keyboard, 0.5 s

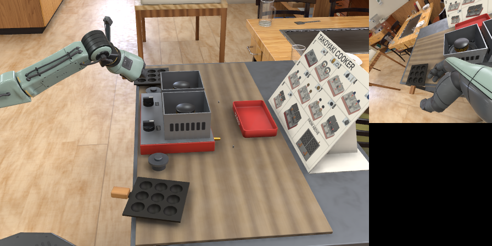R -209 570 1275, -34 51 79, 90 43 11, 67, tips 19 13 149, 31 99 150, 8 99 150, -13 48 79. Camera 719, 0 53 85, 100 0 0

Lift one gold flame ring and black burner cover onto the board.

> d39 r19 s25 k9 q14 l12 x1
